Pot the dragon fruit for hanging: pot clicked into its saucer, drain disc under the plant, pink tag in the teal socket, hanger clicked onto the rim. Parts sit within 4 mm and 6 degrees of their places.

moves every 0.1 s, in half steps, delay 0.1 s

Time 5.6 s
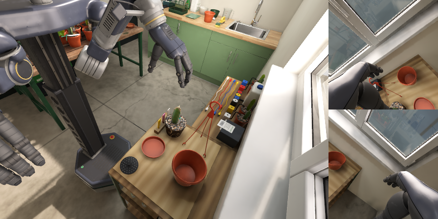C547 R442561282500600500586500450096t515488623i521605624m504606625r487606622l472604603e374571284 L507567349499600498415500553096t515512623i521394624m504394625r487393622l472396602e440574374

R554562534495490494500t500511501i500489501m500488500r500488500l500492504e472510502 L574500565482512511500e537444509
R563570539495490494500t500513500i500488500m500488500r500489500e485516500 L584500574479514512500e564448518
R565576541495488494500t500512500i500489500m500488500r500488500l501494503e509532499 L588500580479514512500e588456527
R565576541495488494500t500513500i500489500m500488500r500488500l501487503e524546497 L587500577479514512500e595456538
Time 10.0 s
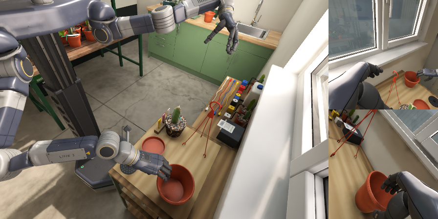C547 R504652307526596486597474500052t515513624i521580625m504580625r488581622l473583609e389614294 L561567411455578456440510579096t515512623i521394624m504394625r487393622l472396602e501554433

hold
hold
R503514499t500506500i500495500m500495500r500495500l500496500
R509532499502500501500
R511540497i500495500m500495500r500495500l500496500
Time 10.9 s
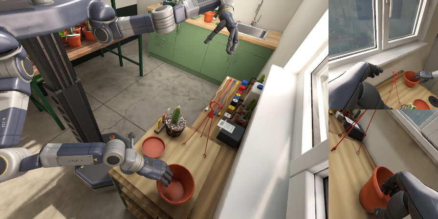C547 R508664306525596487597475500035t515521624i521572625m504570625r488572622l473575609e392618297 L561567411455578456440510579096t515512623i521394624m504394625r487393622l472396602e501554433

Rt500503500i500496500m500495500r500495500l500495500
Rt500503500i500496500m500495500r500495500l500495500
Rt500503500i500496500m500495500r500495500l500495500
Rt500504500i500496500m500495500r500495500l500495500
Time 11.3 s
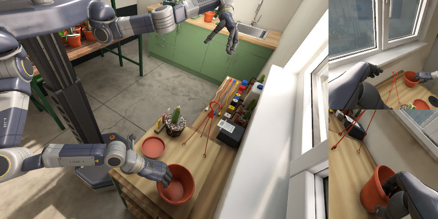C547 R508664306525596486597474499026t516525624i521566625m504564625r488565622l472568609e392618297 L561567411455578456440510579096t515512623i521394624m504394625r487393622l472396602e501554433

Ri500496500m500495500r500495500l500495500
Rt499504500i500496500m500495500r500495500l500495500
Rt499504500i500496500m500495500r500494500l500495500
Rt500504500i500496500m500495500r500494500l500495500
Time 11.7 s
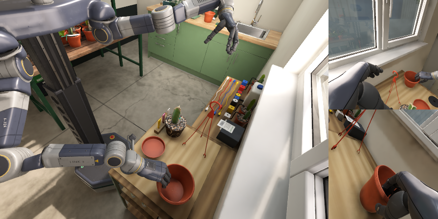C547 R508664306525596487597474499016t515529624i521561625m504558626r488559622l472562609e392618297 L561567411455578456440510579096t515512623i521394624m504394625r487393622l472396602e501554433

Rt500504500i500495500m500495500r500494500l500495500
Rt500504500i500495500m500494500r500494500l500494500
Rt500504500i500495500l500494500
Rt500505500i500495500
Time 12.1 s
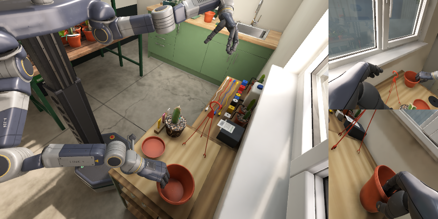C547 R508664306525596486597474499005t515534624i521556625m504551626r488552622l472555609e392618297 L561567411455578456440510579096t515512623i521394624m504394625r487393622l472396602e501554433

Rt500505500i500495500
Rt500501500i500499500r500497500l501497500
R497500501t502519492i499490495m500494497r500496500l501496500
Rt505537480i498480489m501489494
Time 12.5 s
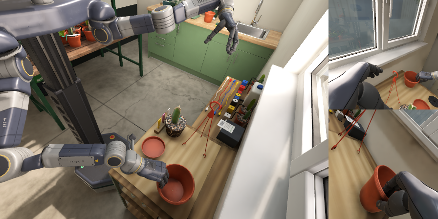C547 R508664306525596486597474499000t515536624i521554626m504550625r487549622l472551610e392618297 L561567411455578456440510579096t515512623i521394624m504394625r487393622l472396602e501554433

Rt507546469i498473484m501486491l501497499
Rt506544471m501487492r502493496l500497499
Ri497472485m500486492
Ri498472484
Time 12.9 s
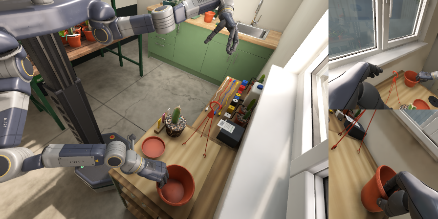C547 R508664306525596486597474499000t517540623i521554625m504548625r488546621l473549609e392618297 L561567411455578456440510579096t515512623i521394624m504394625r487393622l472396602e501554433

R497498503i498471484r500496498
hold
hold
hold
R493478510
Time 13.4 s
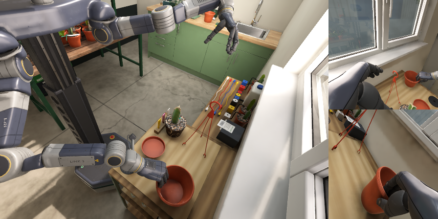C547 R508664306525596486597474499000t517539623i520554625m504548624r488545621l473548609e392618297 L561567411455578456440510579096t515512623i521394624m504394625r487393622l472396602e501554433

R486460525e498490493
R476462549t504543472i498471483e492502500
R464474575e490522513
R458482587e490530520
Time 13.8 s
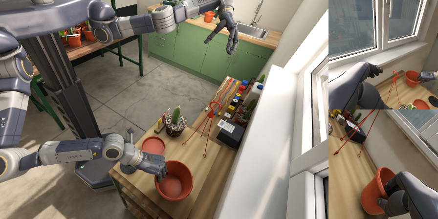C547 R505658311525596486597474499000t517540623i520554626m504548624r488545621l473548609e391618297 L561567411455578456440510579096t515512623i521394624m504394625r487393622l472396602e501554433

R458484587e493528521
R460484588e500528521
R461484586e506526523
R458490587500500500500t503543472l499499500e507528525
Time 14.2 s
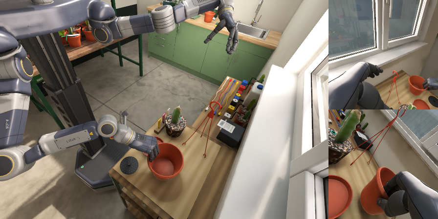C547 R497655330526596486597474499000t517539623i521554625m504548624r488545621l473548609e389625302 L561567411455578456440510579096t515512623i521394624m504394625r487393622l472396602e501554433

R458496587e510528528
R461502584e511528531
R464506575e509526532
R471510558e506520527
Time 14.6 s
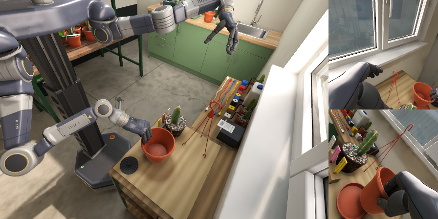C547 R487654351526596486597474499000t517539623i521554625m504548625r488545621l472548609e390633310 L561567411455578456440510579096t515512623i521394624m504394625r487393622l472396602e501554433

R479510540e505514518
R487506521t502542472r501497499l500499499
hold
hold
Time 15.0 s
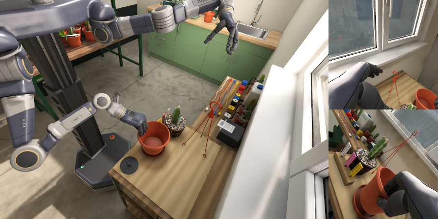C547 R484656359526596486597474499000t517539623i521554625m504548625r488545621l472548609e391635312 L561567411455578456440510579096t515512623i521394624m504394625r487393622l472396602e501554433

hold
R498498499
R498500499
R499508504499500497500
R501516509497500497500
R500522506497500497500t501542473i498470483
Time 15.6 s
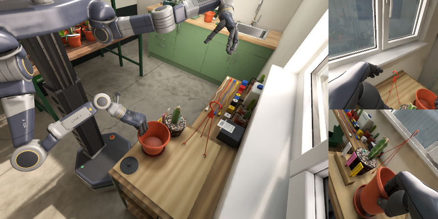C547 R484657359526595486596473499000t517539623i521554625m504548625r488545621l472548609e390636313 L561567411455578456440510579096t515512623i521394624m504394625r487393622l472396602e501554433

R499526504
R497524501
R498520499
hold
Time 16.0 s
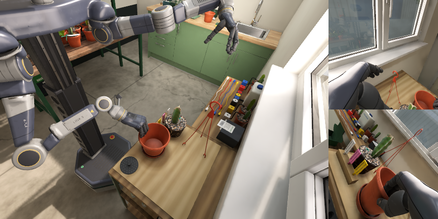C547 R485662360527595485596473500000t517539623i520554626m503548625r488545621l472548609e389637315 L561567411455578456440510579096t515512623i521394624m504394625r487393622l472396602e501554433

R496502499
hold
R498500499
Rt500533483i499477488m502490494r500498499
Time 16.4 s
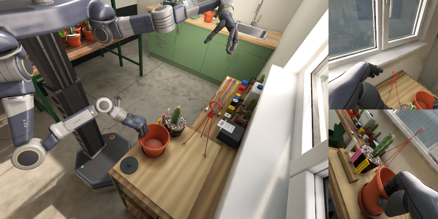C547 R484663360527595485596472500000t517539623i520554626m503548625r488545621l472548609e388637315 L561567411455578456440510579096t515512623i521394624m504394625r487393622l472396602e501554433

Rt499512496i500492497m501496498r500499500l500499500
Rt500499500i500501500m500501500r500501500l500501500
Rt500499500i500502500m501502500r500502500l499502500
Rt500498499i500503500m500504500r500504500l500502500
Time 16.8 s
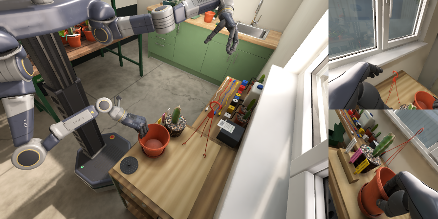C547 R485663360527595485596473500001t517537624i520556626m503549625r488546621l472549609e388637315 L561567411455578456440510579096t515512623i521394624m504394625r487393622l472396602e501554433

Rt500497500i500504500m500504500r500505500l499505500
Rt499489500i500511499m500515500r500516500l499517501
Ri500509500r500514500l499513501
Rt499495501i501505500l501511500
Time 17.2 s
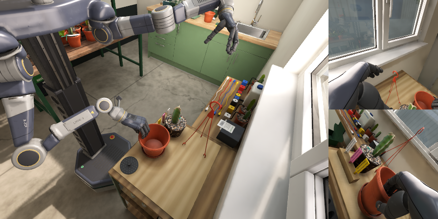C547 R485663360527595485596473500020t516528624i520565625m503562625r488560621l471563610e388637315 L561567411455578456440510579096t515512623i521394624m504394625r487393622l472396602e501554433

Rt499500501m501503501r500506500l501505499
R496496501
R493476502501504503500
R488452505503508505500e529494501
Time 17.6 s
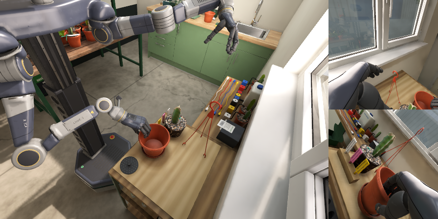C547 R484661360526595485596473498022t515528625i521566625m504565626r488565621l472567609e389637315 L561567411455578456440510579096t515512623i521394624m504394625r487393622l472396602e501554433

R487436507505510506500e544490501
R495434503506512508500e554486502
R529464486507514511500e562482503
R565502472507516511500e562478503
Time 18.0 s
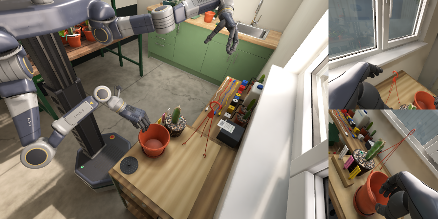C547 R484650361520597487597478491022t515528625i521566625m504565626r488566621l472567609e396636315 L561567411455578456440510579096t515512623i521394624m504394625r487393622l472396602e501554433

R573532468507518511500e550482507
R561552473509518511500e536490513
R537568482508516509500e516504517
R515576492506514508500e502514520
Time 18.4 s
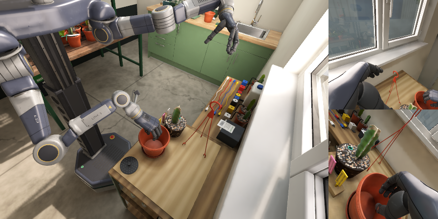C547 R498658355509599491597489477022t515528625i521566625m504565626r488566621l472568609e407632317 L561567411455578456440510579096t515512623i521394624m504394625r487393622l472396602e501554433

R501580496506514508500e496518520
R499578497506514506500e494516519
R496568499505510506500
R498552499503508505500
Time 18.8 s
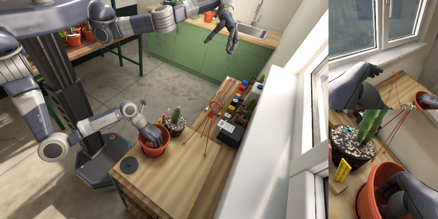C547 R499677354502600495594496466022t515528625i521566625m504565626r488566621l472568609e407636322 L561567411455578456440510579096t515512623i521394624m504394625r487393622l472396602e501554433

R498536499
R498522499
R496518499
R496518499
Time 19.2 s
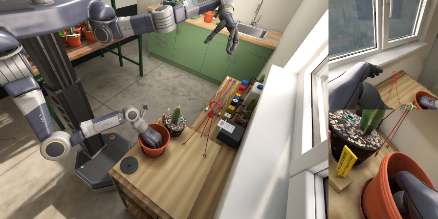C547 R499683354501600495593497464022t515528624i521566625m504565626r488566621l472568609e406637324 L561567411455578456440510579096t515512623i521394624m504394625r487393622l472396602e501554433

R496524499
R496530499
R497532497
hold
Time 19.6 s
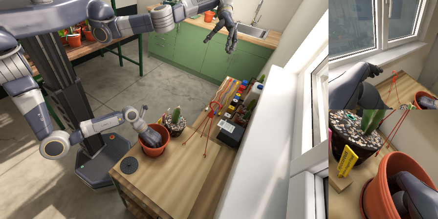C547 R499683354502600496593497464022t514528624i521565625m504565626r488566621l472568609e406637324 L560567411455578456440511579096t515512623i521394624m504394625r487393622l472396602e501554433

hold
Rt502500501
hold
Rt503500501 Le502508501
Le506520502
